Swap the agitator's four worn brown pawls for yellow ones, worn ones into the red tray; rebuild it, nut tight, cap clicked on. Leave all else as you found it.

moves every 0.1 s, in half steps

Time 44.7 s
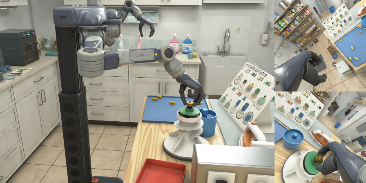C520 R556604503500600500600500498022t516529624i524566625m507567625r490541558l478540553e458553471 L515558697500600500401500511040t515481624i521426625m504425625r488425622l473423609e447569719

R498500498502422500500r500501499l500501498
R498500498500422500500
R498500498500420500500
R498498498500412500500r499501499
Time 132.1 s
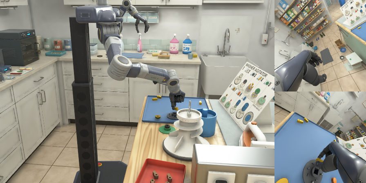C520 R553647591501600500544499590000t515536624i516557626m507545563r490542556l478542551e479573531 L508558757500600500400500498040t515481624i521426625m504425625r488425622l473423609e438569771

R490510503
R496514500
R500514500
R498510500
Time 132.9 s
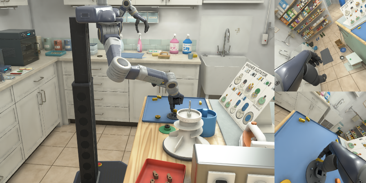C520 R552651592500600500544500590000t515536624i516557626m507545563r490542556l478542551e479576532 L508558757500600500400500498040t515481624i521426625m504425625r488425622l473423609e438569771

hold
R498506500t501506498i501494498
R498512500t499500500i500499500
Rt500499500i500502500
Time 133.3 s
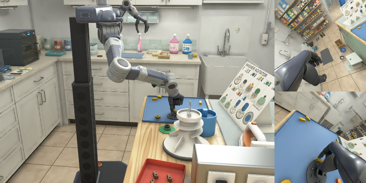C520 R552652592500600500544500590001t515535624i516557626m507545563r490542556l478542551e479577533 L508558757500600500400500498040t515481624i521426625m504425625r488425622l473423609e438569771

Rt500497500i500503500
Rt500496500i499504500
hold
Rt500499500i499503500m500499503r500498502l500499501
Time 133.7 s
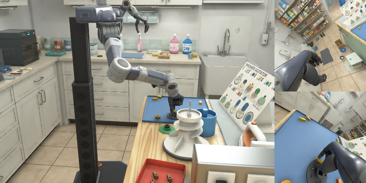C520 R552652592500600500544500590006t515531624i515561626m507545563r490542556l478542551e479577533 L508558757500600500400500498040t515481624i521426625m504425625r488425622l473423609e438569771

R498500498m500500504r500498506l501498505
R498496498m500498506l500498504
R498480500m500500506l501498506e504482494
R496464504t500498500i500501499r500500502
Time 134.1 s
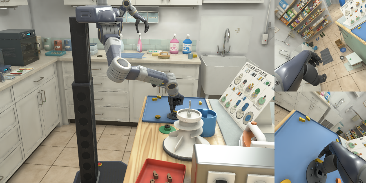C520 R552651592500600500545500590006t515532624i515563626m507543569r490540562l478540556e479575532 L508558757500600500400500498040t515481624i521426625m504425625r488425622l473423609e438569771

R490464519500494500500m500501504r500500502l501500504
R483470539500486500500r500500502l500500502
R472484572500476500500m499500502r500500502
R460498597500468500500m499500502r500500502e551500516
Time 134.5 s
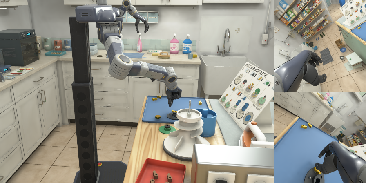C520 R549645601500600500535500594009t515530624i515564625m507544573r490540564l479539559e482572532 L508558756500600500400500498040t515481624i521426625m504425625r488425622l473423609e438569771

R455506613500462500500
R452504617500460500500m500500501
R450504618500460500500e574514548
R453504615500462500500e578510557
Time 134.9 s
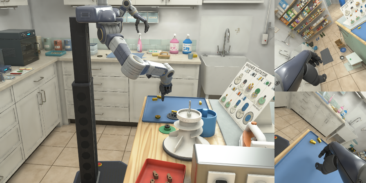C520 R539646627500600500506500600009t515530624i515564625m506544574r490540566l479539559e497574540 L508558757500600500400500498040t515481624i521426625m504425625r488425622l473423609e438568771

R458504601500466500500e570512558
R467504580500472500500e554512553
R478506552502482500500e533512539
R486508529502490500500
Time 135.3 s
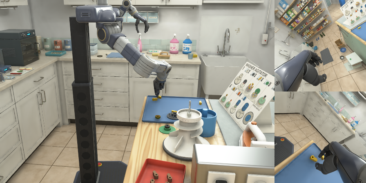C520 R532647645500600499484501599009t515530624i515564625m506544574r490540566l479539559e510576551 L508558757500600500400500498040t515481624i521426625m504425625r488425622l473423609e438569771

R493506509
hold
hold
hold
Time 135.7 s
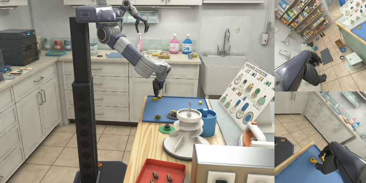C520 R531648646500600500483500598009t515530624i515564625m506544574r490540566l479539559e510577552 L508558757500600500400500498040t515481624i521426625m504425625r488425622l473423609e438569771

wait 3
R496500498
hold
R498500498
hold
hold
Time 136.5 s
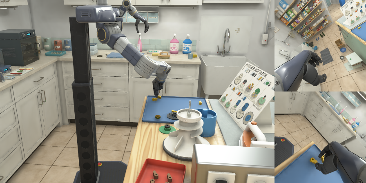C520 R531648646500600500483500599009t515530624i515564625m506544574r490540566l479539559e510577552 L508558757500600500400500498040t515481624i521426625m504425625r488425622l473423609e438569771

R502510496500502498500
R505522492500504498500t500504500i500497500
R500526494500504500500t500505500
R498524496i500497500
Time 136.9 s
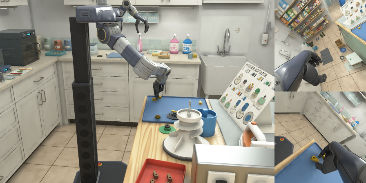C520 R532652645500600500485500599005t515532624i515562625m506544574r490540566l479539559e509580552 L508558757500600500400500498040t515481624i521426625m504425625r488425622l473423609e438569771

R498514498t500505500i500496500
Rt500504500
Rt500504500i500496500
Rt500501500i500499500
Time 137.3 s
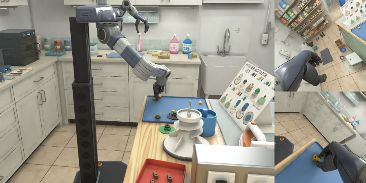C520 R532654645500600500485500599000t515536625i516559626m506544574r490540566l479539559e508581553 L508558757500600500400500498040t515481624i521426625m504425625r488425622l473423609e438569771

Rt501506498i501495498m500500499r500500499l500500499
Rt501510496i501491496m500500497r500500497l501500497
Rt502511496i502489496
Rt501511496m500500497r500500497
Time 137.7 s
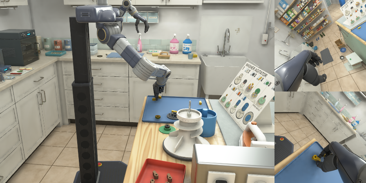C520 R532654645500600500485500599000t515537624i516558625m506544572r491540563l479539557e508581553 L508558757500600500400500498040t515481624i521426625m504425625r488425622l473423609e438569771

R498496498m500500497r500500497l501501497
R498480498m500500497
R500462494m500500497r500500497
R506460476502504500500t501510497m500500497r499500497l500500498e496476478
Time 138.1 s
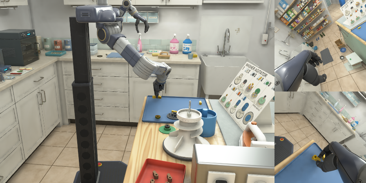C520 R532649644500600500485500599000t515538624i516558625m506544568r491540560l480540554e509579552 L508558757500600500400500498040t515481624i521426625m504425625r488425622l473423609e438569771

R512470453500512500500
R522484422500520500500m500500497r500501498l500500498
R531494394500524500500
R536498379500528500500m500500497r500501499l500501499e424486444
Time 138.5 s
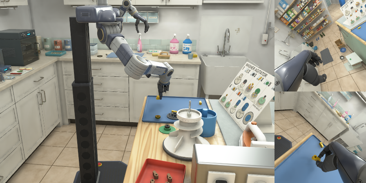C520 R538646626500600500501500600000t515537624i516558625m506544565r491541557l479540552e499575541 L508558757500600500400500498040t515481624i521426625m504425625r488425622l473423609e438569771

R538498373500530500500e428484452
R538498373500530500500m500501498r499501499l500501499e431488462
R538498377500530500500e438492473
R538500377500530500500e449494482
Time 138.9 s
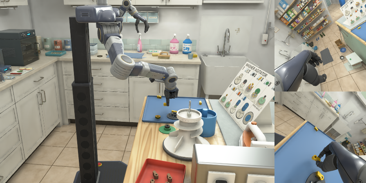C520 R547645598501600501525499597000t515537624i516558625m506545563r490542557l479541551e483572532 L508558757500600500400500498040t515481624i521426625m504425625r488425622l473423609e438569771

R536500379500530502500r500502499l500501500e459496487
R533498392498526500500e473498492
R527500412498520500500e482498495
R517504441500514500500
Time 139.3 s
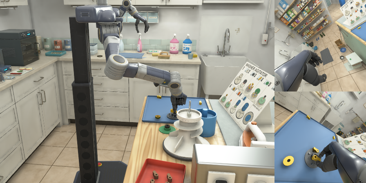C520 R554646576500600500542500591000t515537624i516558625m506545563r490543556l478542551e476572530 L508558756500600500400500498040t515481624i521426625m504425625r488425622l473423609e438569771

R509508469500508500500
R503506488
hold
R498498500498500500500
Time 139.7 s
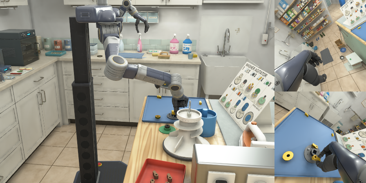C520 R555647573500600501544500590000t515537624i516558625m506545563r490543556l478542551e475573530 L508558757500600500400500498040t515481624i521426625m504425625r488425622l473423609e438569771

hold
hold
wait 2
R498502502500498500500
R498506504
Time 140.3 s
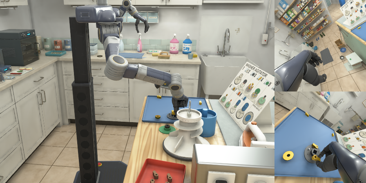C520 R555647573500600500543500590000t515537624i516558625m506545563r490543556l478542551e476573530 L508558757500600500400500498040t515481624i521426625m504425625r488425622l473423609e438569771

R498510502
R498514500
R498512500
R498510500
